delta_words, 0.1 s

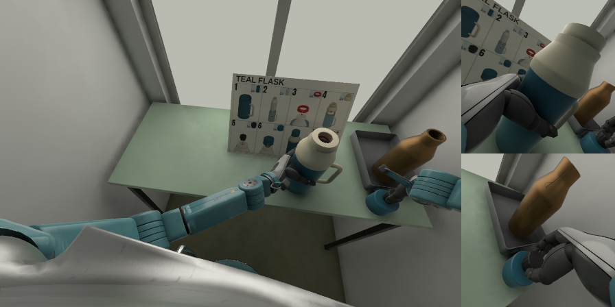R 515 559 221, 0 100 1, 89 0 45, 33, tips 15 24 124, 24 72 125, 6 71 124. L 251 532 299, 95 31 -3, -3 1 -100, 96, tips 16 -2 126, 22 -117 114, 5 -115 122. Camera 642, 0 83 56, 100 0 0

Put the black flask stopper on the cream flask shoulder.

R up 11 away 1 tipnear 1 ccw 3 close 15t505542481i497475493m500479492 L left 1 down 3 away 1 tipaway 0 close 12t499455496i501512505m498534502
